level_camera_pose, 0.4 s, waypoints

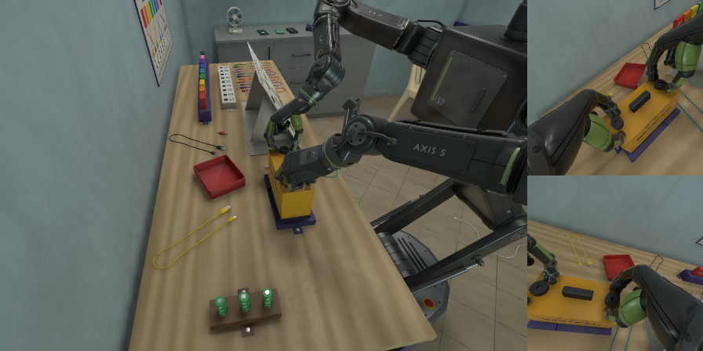R 56 426 595, -1 95 -32, -100 2 9, 33, tips 16 23 124, 24 70 125, 6 73 125, -10 41 65, -21 39 58. L 83 426 457, 4 96 29, 99 0 -14, 32, tips 15 -23 124, 23 -70 126, 6 -70 125, -10 -40 66, -21 -39 60. Base. Camera 566, 0 67 74, 100 0 0
R514606399499595468400502509033t500500500i500500500m500500500r500500500l500500500 L521607364504596529599500486032t500500500i500500500m500500500r500500500l500500500 B500500500

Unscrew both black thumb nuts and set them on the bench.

R514607398479596480436502577033t501500500m500499501r500498501l500501501 L520606364514596526588501452032
